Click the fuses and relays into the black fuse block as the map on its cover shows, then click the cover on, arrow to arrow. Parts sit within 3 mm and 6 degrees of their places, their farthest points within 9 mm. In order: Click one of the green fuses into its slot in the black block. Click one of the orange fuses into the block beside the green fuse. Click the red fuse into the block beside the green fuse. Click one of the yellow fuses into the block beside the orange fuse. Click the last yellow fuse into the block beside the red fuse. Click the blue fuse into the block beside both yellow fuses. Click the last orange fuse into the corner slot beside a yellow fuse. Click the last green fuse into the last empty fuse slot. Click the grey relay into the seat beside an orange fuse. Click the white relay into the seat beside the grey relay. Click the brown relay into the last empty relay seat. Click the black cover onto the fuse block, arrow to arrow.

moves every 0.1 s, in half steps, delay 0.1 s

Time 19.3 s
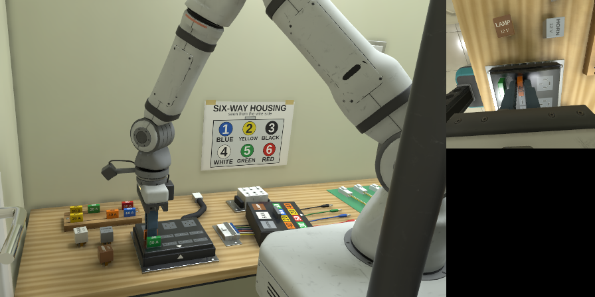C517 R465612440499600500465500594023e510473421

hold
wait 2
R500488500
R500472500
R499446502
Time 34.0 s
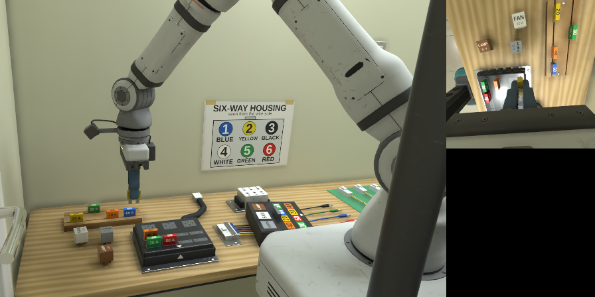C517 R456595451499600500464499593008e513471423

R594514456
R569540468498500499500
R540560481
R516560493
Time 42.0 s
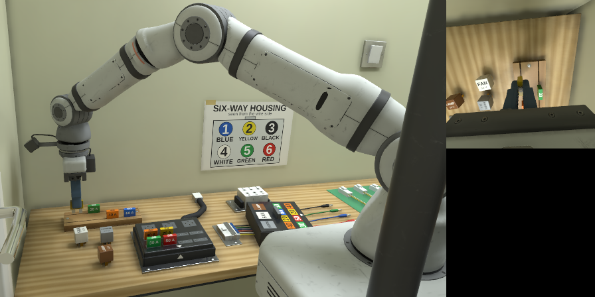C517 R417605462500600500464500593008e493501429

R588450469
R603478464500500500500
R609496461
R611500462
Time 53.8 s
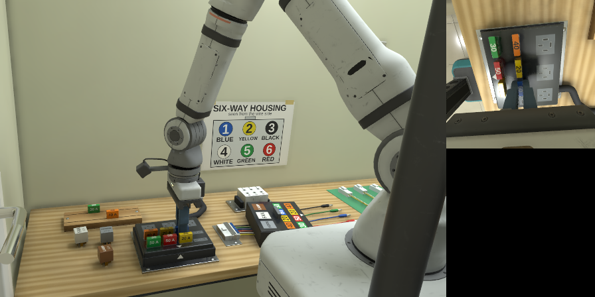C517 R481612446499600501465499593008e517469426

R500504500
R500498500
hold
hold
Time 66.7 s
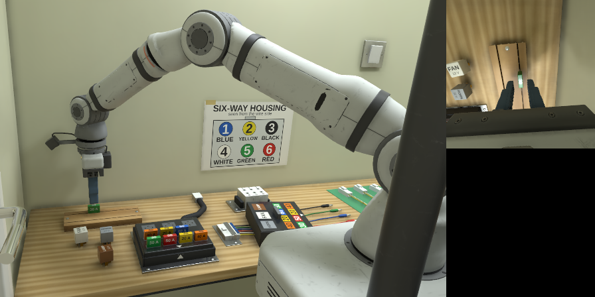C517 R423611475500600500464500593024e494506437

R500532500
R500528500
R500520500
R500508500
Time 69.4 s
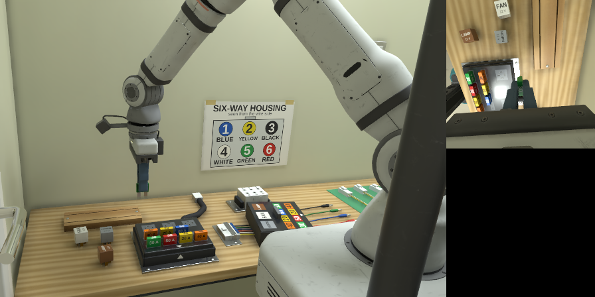C517 R459594461499600501464499593008e515471428

R609500458
R609502458
R603512459
R577538470
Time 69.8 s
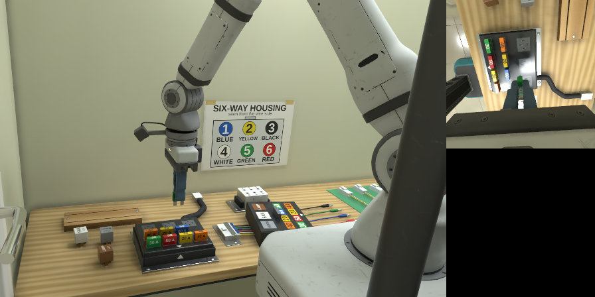C517 R481594453499600501465499593008e527461424

R545562482
R518564492
R505546498
R500522500
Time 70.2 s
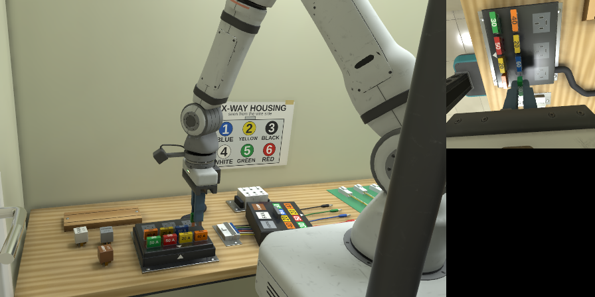C517 R490607449500600500465500594008e524464427

hold
hold
hold
hold
R500504500
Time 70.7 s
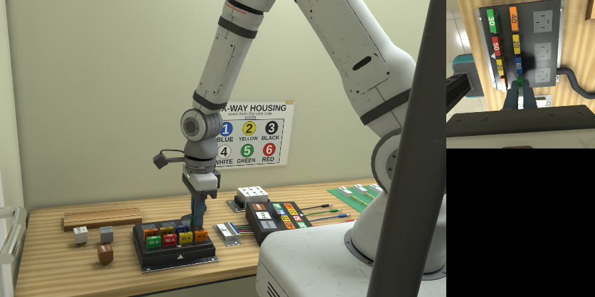C517 R490607449500600501465499594008e524465427

R503506499
R503510499
R500510500
R500512500
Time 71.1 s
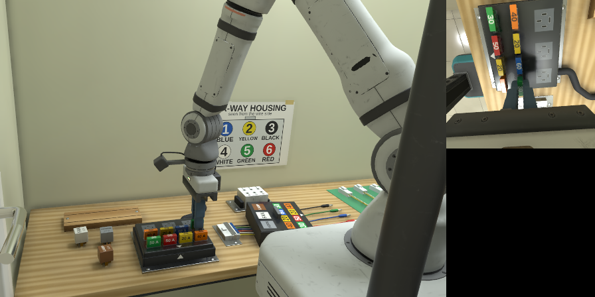C517 R490609449500600501465499594008e523466428

R500512500
R500514500
R500516500
R500518500
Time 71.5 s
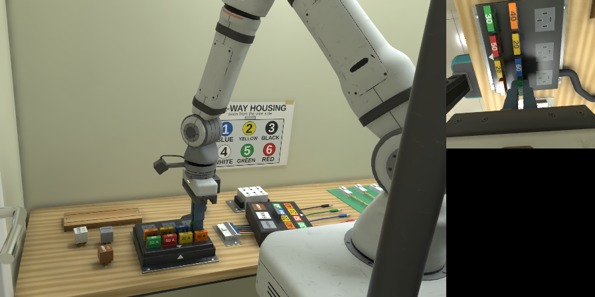C517 R490611449500600501465499593008e522467428

R500520500
R500524500
hold
R500514500
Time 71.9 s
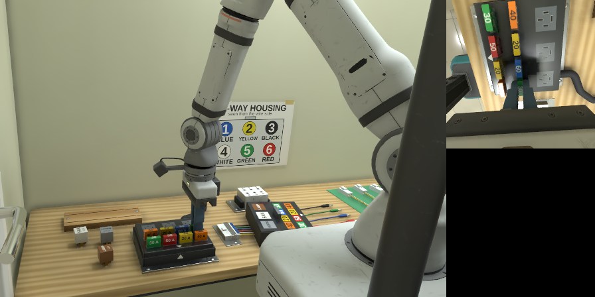C517 R490612449500600501465499593008e521468429

R500510500
R500504500
R500500500
R500496500
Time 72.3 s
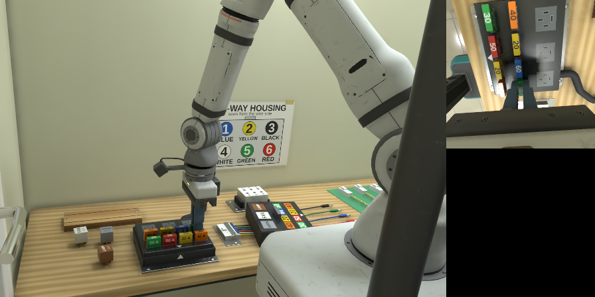C517 R490612449500600501465499593008e521468429

hold
hold
R500498500500500500516
hold
hold
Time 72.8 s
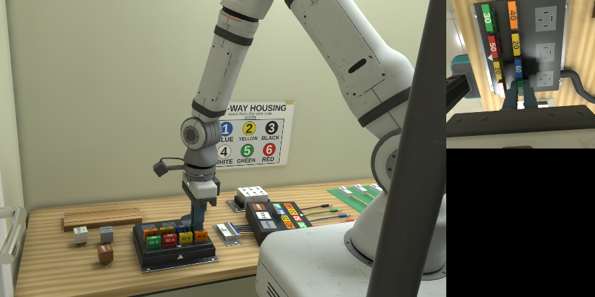C517 R490612449500600501464499593014e521468429

hold
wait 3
R501486498
R498470499
R478450499
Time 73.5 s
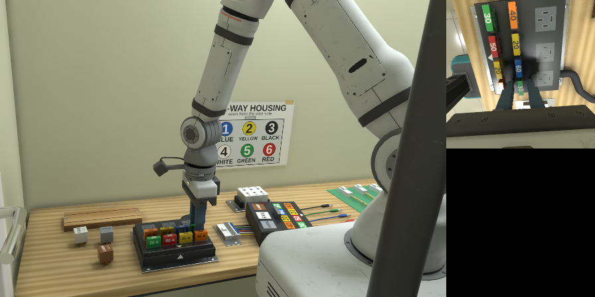C517 R490611449500600500465499593024e522467429

R451442498500500500524
R420458496
R398480493
R387498493
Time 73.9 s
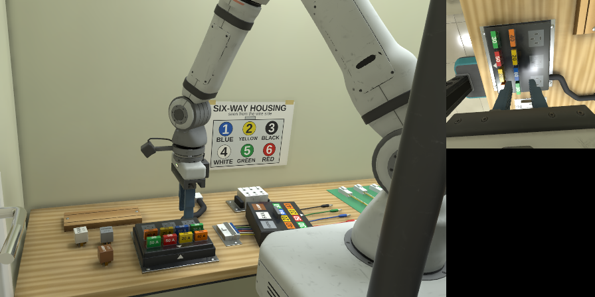C517 R481601449500600501464499593034e524463423

R383500491
R385500492500498500500
R387504493
R397522495
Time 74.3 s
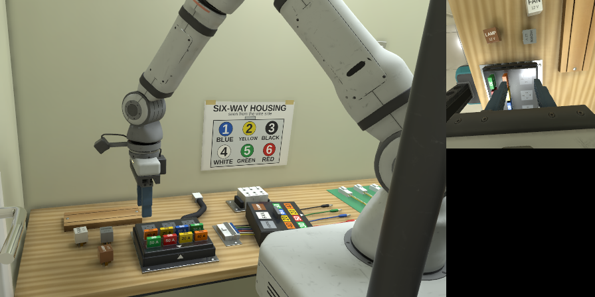C517 R457600447500600500464500593048e512471422

R416538494
R449544497
R478538499
R496522500
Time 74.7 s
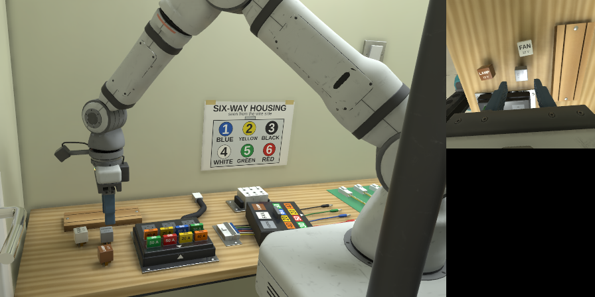C517 R440607446501600500464500593048e502482422

hold
hold
hold
R500506500
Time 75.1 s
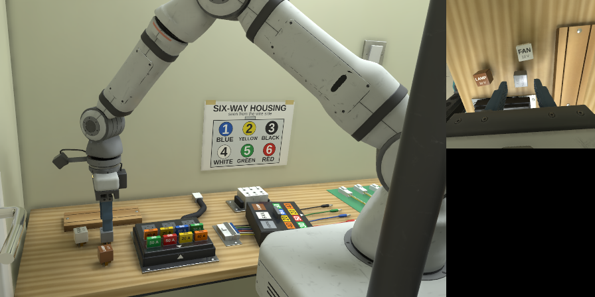C517 R439609446500600500464500593048e500484422

R500514500
R500528500
R500536500500498500500
R500532500
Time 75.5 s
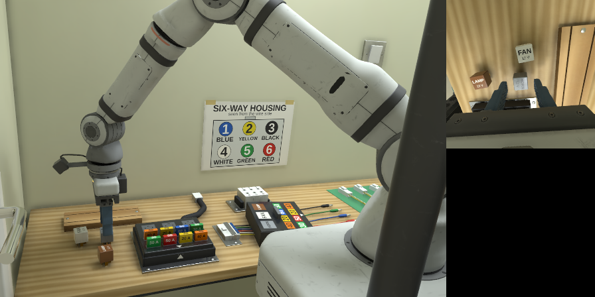C517 R439613446500600500464500593048e499486423

R500520500
R500510500
hold
R500500500
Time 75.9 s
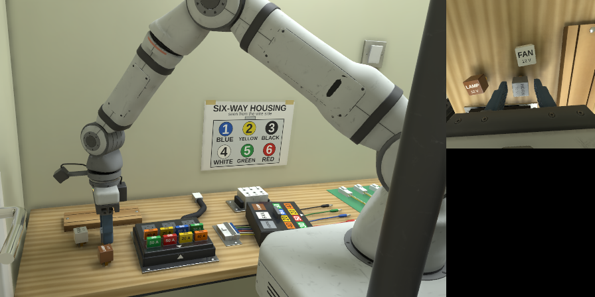C517 R439617446500600500463500593048e497489423

R501500498500500500460
R501500498500500500460
R500500500500500500460
R500498500500500500461
hold
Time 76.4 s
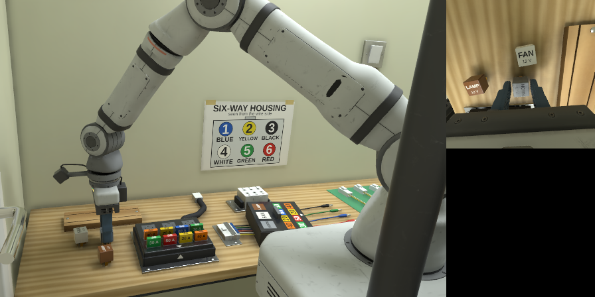C517 R439617446500600500463500593030e497489423

hold
hold
hold
R500488500
R502472501
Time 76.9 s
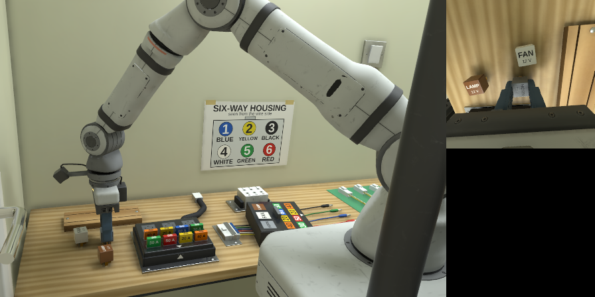C517 R439617446500600500463500593026e497489423

R503446502
R511426501
R531418506500502500500
R555426513
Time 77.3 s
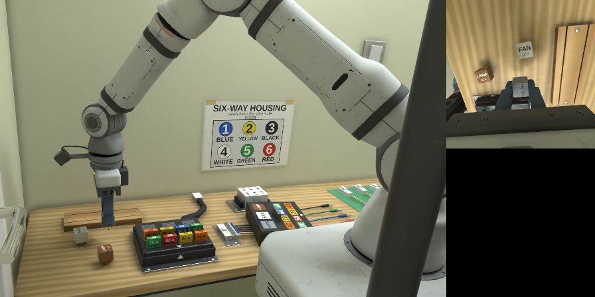C517 R440605446500600500463500593026e501483422

R580454517
R592488520500502500500
R581524516
R558546512
